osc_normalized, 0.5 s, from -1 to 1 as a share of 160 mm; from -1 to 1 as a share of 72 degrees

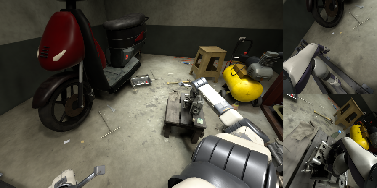R 353 -811 340, -2 -9 -100, 42 -90 7, 5, tips 18 33 106, 19 61 108, 6 44 69, -10 41 60, -22 41 55. L 382 11 347, 0 0 -100, -100 0 0, 96, tips 15 12 123, 21 -106 124, 4 -106 125, -13 -107 122, -28 -104 102. Base. Camera 113 -61 887, 58 -56 -59, -69 -72 0

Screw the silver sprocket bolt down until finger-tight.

[-0.004, 0.000, -0.006, 0.000, 0.000, 0.000, 0.99, -0.006, 0.009, -0.002, 0.000, -0.038, -0.009, 0.000, -0.001, 0.031, 0.000, -0.003, 0.017, 0.003, -0.006, 0.025, 0.000, 0.000, 0.000, 0.000, 0.000, 0.000, -1.00, 0.000, 0.000, 0.000, 0.000, 0.000, 0.000, 0.000, 0.000, 0.000, 0.000, 0.000, 0.000, 0.000, 0.000, 0.000, 0.000, 0.000, 0.000]
